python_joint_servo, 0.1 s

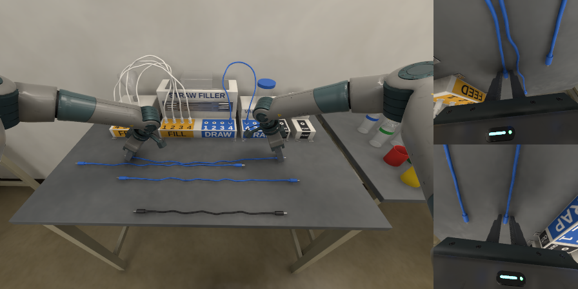R joints 100 25 -123 90 -93 84 -28, 652 -261 16, 1 -42 -91, 100 3 0, 22. L joints 100 36 -126 97 -108 87 -36, 647 387 17, 10 56 -82, -98 18 0, 22. Torso joints 700. Base. Camera 140 2 569, 73 1 -69, 2 -100 0
right.servo_j([1.746, 0.438, -2.141, 1.579, -1.626, 1.459, -0.481])
right.gripper.move(0.022)
left.servo_j([1.750, 0.626, -2.200, 1.699, -1.886, 1.514, -0.623])
left.gripper.move(0.022)
torso.move(0.700)
base.move(0.000, 0.000, 0.000)

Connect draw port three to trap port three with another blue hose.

right.servo_j([1.743, 0.437, -2.145, 1.576, -1.627, 1.451, -0.482])
left.servo_j([1.744, 0.623, -2.201, 1.694, -1.886, 1.510, -0.625])
